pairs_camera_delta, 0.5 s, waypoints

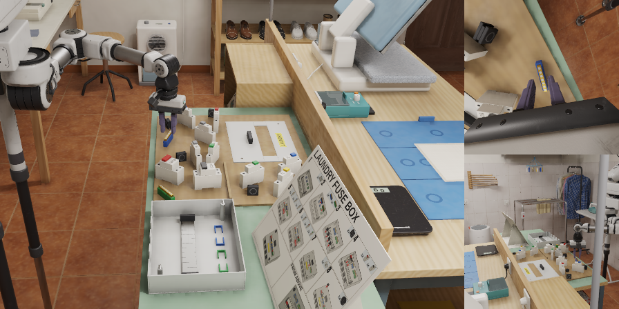R -213 -85 1771, -3 86 51, -98 -14 17, 26. Base. Camera 881, 4 -87 -50

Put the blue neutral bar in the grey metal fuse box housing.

position x=-2 y=+22 z=+15 rotation rx=+0.0 ry=-0.2 rz=-0.2 | base forward=+0 left=+0 turn_left=+0.0
